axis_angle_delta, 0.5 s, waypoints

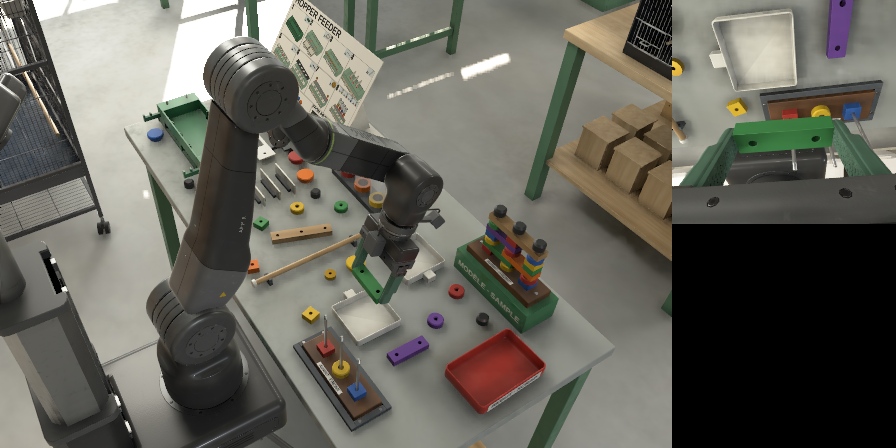R 396 -45 165, -34 0 -94, -1 -100 0, 85. Base. Camera -89 -707 1143, 37 60 -71, 86 -51 1

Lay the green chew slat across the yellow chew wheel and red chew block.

position: -10.0 -3.6 -1.7; rotation: -0.03 0.23 0.97 2.0; gripper: 7.5
base: 0.0 0.0 0.0
